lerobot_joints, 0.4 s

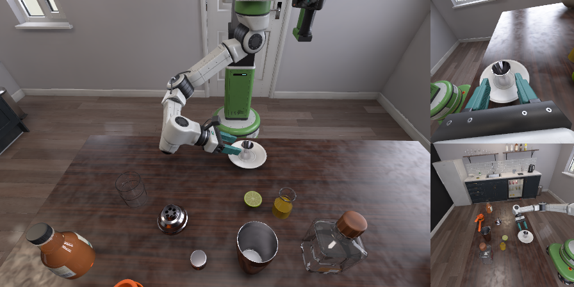R joints 69 64 -84 78 -57 95 -93, 766 -65 997, -20 84 -50, 97 23 0, 54. Torso joints 430. Camera 1322 -110 1549, -71 -3 -70, -4 100 -1
{"j1.pos": 68.9, "j2.pos": 63.8, "j3.pos": -84.2, "j4.pos": 78.4, "j5.pos": -56.8, "j6.pos": 94.6, "j7.pos": -92.7, "grip.pos": 57, "t1.pos": 429.5}

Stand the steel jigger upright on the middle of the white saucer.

{"j1.pos": 68.2, "j2.pos": 68.2, "j3.pos": -80.9, "j4.pos": 76.9, "j5.pos": -53.1, "j6.pos": 98.1, "j7.pos": -90.8, "grip.pos": 57, "t1.pos": 429.5}
